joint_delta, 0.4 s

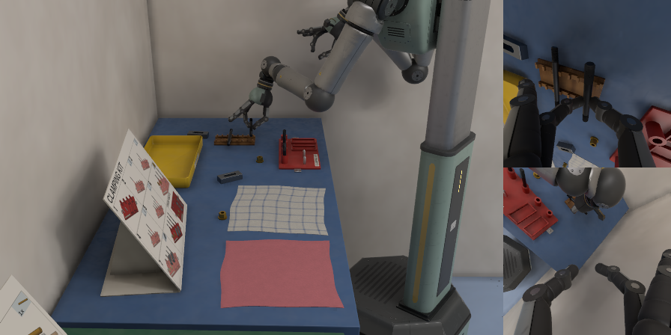R joints 7 3 -39 140 9 -107 31, 429 6 1157, 49 33 -80, 86 -6 51, 24, tips 0 -22 145, 23 103 129, 0 20 147, -23 100 131. L joints 18 17 -32 89 13 -99 59, 557 249 903, 13 35 -93, -69 -64 -33, 4, tips 0 11 144, 23 -84 143, 0 -11 146, -23 -87 141. Torso joints 904. Base. Camera -770 1794 1699, 59 -68 -43, -76 -65 -2

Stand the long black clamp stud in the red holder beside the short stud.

R500500500500500500500501t500500500i500500500m500500500r500503497 L369532513641599722593496t500481490i500495497m500529483r500498499 B500500500
